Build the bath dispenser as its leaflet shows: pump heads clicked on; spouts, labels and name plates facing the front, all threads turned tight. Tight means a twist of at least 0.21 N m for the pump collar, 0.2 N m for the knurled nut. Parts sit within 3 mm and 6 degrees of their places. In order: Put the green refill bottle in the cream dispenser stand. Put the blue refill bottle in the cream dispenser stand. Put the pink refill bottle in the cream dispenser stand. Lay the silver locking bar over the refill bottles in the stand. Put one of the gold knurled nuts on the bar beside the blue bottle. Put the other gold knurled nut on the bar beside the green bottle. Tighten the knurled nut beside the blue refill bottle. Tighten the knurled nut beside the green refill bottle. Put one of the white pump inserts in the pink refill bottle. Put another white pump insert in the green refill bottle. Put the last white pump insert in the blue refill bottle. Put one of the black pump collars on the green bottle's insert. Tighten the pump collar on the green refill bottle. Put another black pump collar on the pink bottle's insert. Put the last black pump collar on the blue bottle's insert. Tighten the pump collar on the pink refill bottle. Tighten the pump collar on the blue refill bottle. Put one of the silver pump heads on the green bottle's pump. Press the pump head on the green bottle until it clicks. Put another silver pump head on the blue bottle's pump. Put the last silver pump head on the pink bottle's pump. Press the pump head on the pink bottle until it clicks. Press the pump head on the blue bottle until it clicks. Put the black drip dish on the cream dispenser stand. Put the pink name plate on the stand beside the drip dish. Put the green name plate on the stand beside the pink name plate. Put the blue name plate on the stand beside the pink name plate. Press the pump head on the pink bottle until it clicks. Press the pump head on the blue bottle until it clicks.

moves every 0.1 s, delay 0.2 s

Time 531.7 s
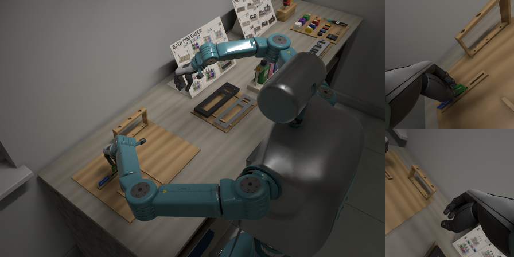C546 R491723534500600500410500543015t515532625i524562626m506561626e585676538 L423761459500600498579499439000t515462624i525447626m506445625e465700376

L542464489500505499500
L543464489500505499500
L543465489500505499500
L543465489501505500500
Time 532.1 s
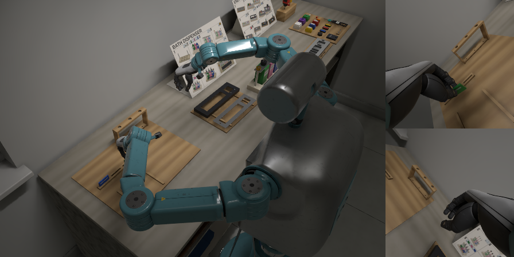C546 R491723534500600500410500543015t515532625i524562626m506561626e585676538 L440745455500600499574500433000t515461624i525447626m506445625e464692365

L543466489500505500500
L539469490500504499500
L533475492500503499500e501485496
L522483494500502499500
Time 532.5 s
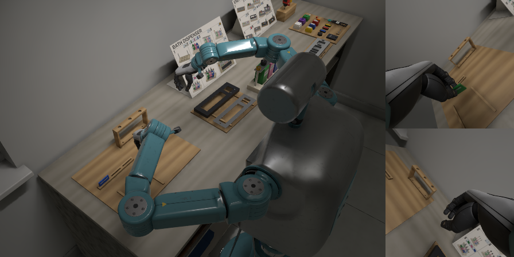C546 R491723534500600500410500543015t515532625i524562626m506561626e585676538 L458730450499600500569501428000t515461624i525447626m506445625e464687359

L510493497
hold
hold
hold
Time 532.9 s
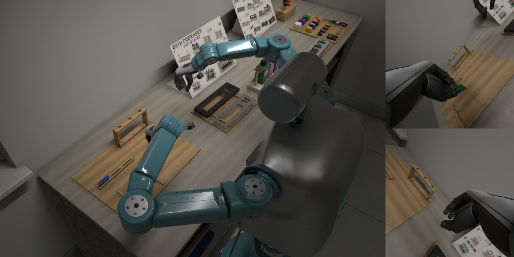C546 R491723534500600500410500543015t515532625i524562626m506561626e585675538 L468723447500600500567501426000t515461624i525447626m506445625e465683358

hold
hold
L501500501t502493498m500503499
hold
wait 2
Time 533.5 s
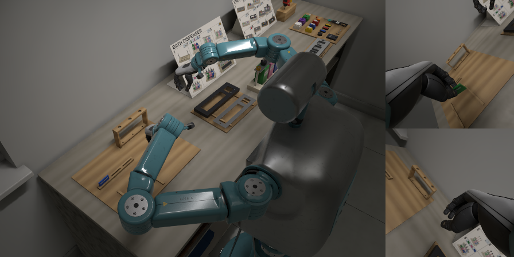C546 R491723534500600500410500543015t515532625i524562626m506561626e585675538 L468723447500600500567500426000t515461624i525447626m506445625e465683358

B500503501
B500514506
B500530512
B500544517
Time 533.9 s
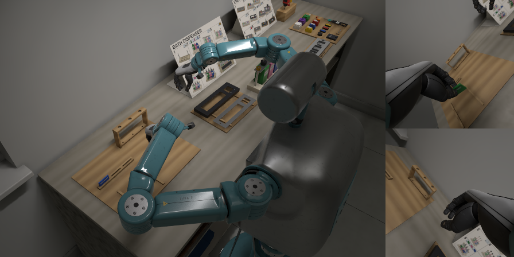C546 R491723534500600500410500543015t515532625i524562626m506561626e585675537 L468723447500600500567500426000t515462624i525447626m507445625e465683358

B500553520
B500555521
B500552520
B500545517
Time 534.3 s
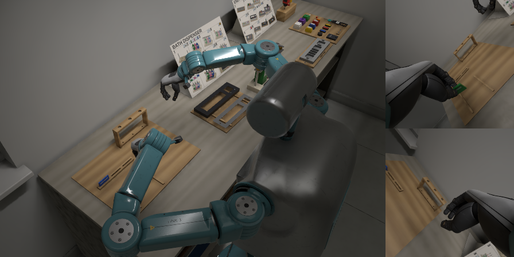C546 R474723515500600500408500538015t515532625i524562626m506561626e568676523 L456723427500600500571500429000t515462624i525447626m507445625e457683338

B500533513
B500517507
B500507503
B502513505
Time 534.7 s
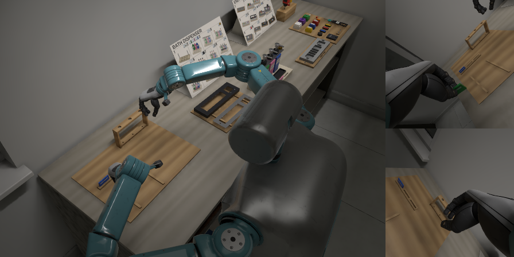C546 R456723492500600501406500533015t515532625i524562626m506561626e550675505 L443723403500600501574500433000t515462624i525447626m507445625e449683314

B505528511
L496501495500500500500 B508543517
B509552521
B509554521
